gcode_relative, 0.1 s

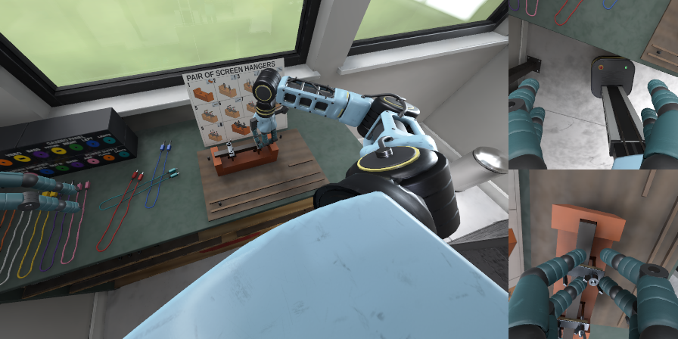R 437 -326 133, 0 0 -100, -99 11 0, 14, tips 18 -15 131, 19 15 131, -19 15 131, -19 -15 131. L 361 199 379, 0 0 -100, 0 -100 0, 112, tips 19 66 131, 19 -66 131, -19 -66 131, -19 66 131. Base. Head -36 58. Camera 109 -41 628, 42 -31 -85, -59 -81 0

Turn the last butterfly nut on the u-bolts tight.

T1 G91 G1 X-2.8 Y2.5 Z-0.5 A-0.3 B-0.3 C-12.6 S13.6
